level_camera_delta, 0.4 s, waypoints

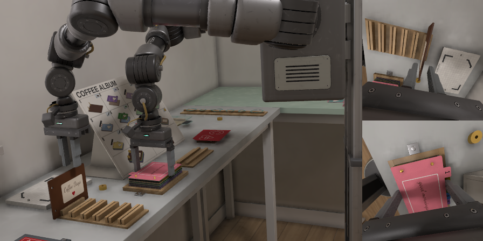R -114 457 1322, 0 100 0, -90 0 43, 99. L -311 373 1192, 0 100 0, -90 0 45, 24. Base. Camera 499, -2 24 97, 100 8 0

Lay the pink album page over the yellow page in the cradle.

R500502500500499500511 L500526500500500500500 B500500500
